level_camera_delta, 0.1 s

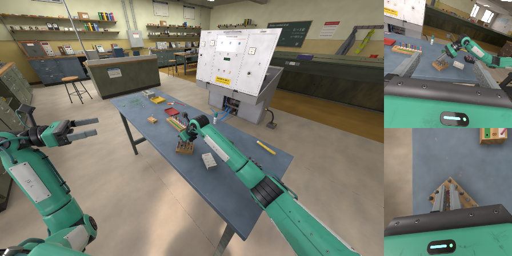R -58 497 572, -45 80 39, 66 1 75, 8. L -368 275 394, 86 7 51, 51 -14 -85, 110. Camera 565, 0 59 81, 100 0 0

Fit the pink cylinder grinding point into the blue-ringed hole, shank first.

R500505500500500500492 L500500500500500500500
